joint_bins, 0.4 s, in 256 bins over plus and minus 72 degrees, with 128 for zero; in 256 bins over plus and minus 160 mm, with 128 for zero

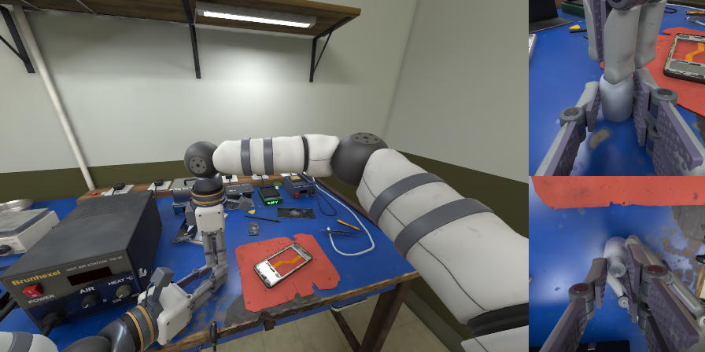R joints 133 28 76 87 -73 -86 -17, 476 -120 832, 0 1 -100, -96 29 0, 17. L joints 133 7 33 106 127 -46 -16, 470 -109 787, 42 -88 -23, -90 -43 0, 29. Torso joints 366. Camera 150 -49 1159, 78 -49 -38, -53 -85 0

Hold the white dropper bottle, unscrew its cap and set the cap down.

124 128 135 128 123 124 46 22 128 128 128 128 128 128 128 48 128
